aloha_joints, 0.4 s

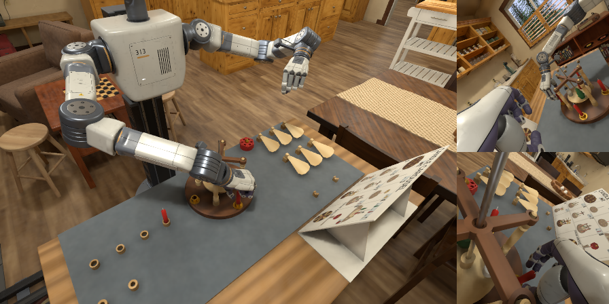R joints 87 19 -104 63 123 -45 -46, 643 -7 95, -2 4 -100, 26 97 3, 27, tips 15 26 124, 24 68 126, 7 67 125, -10 40 63, -22 39 58. L joints 36 65 -13 102 113 -70 -39, 517 295 290, 19 -36 -91, -43 81 -41, 18, tips 17 -24 107, 17 -70 108, 7 -44 74, -10 -40 66, -21 -39 59. Torso joints 706. Base. Camera 1019 -356 746, -57 46 -68, 61 79 2
[0.632, 1.136, -0.230, 1.788, 1.974, -1.227, -0.689, 0.19, 0.017, -0.024, 0.107, 0.017, -0.070, 0.108, 0.007, -0.044, 0.074, -0.010, -0.040, 0.066, -0.021, -0.039, 0.059, 1.520, 0.337, -1.814, 1.105, 2.153, -0.793, -0.800, 0.28, 0.015, 0.026, 0.124, 0.024, 0.068, 0.126, 0.007, 0.067, 0.125, -0.010, 0.040, 0.063, -0.022, 0.039, 0.058, 0.706, 0.000, 0.000, 0.000]

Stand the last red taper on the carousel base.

[0.630, 1.134, -0.232, 1.787, 1.972, -1.226, -0.690, 0.19, 0.017, -0.024, 0.107, 0.016, -0.070, 0.107, 0.007, -0.044, 0.073, -0.010, -0.040, 0.066, -0.021, -0.039, 0.059, 1.600, 0.392, -1.791, 1.142, 2.164, -0.869, -0.782, 0.27, 0.014, 0.026, 0.124, 0.024, 0.068, 0.126, 0.007, 0.067, 0.125, -0.010, 0.040, 0.065, -0.021, 0.039, 0.060, 0.708, 0.000, 0.000, 0.000]
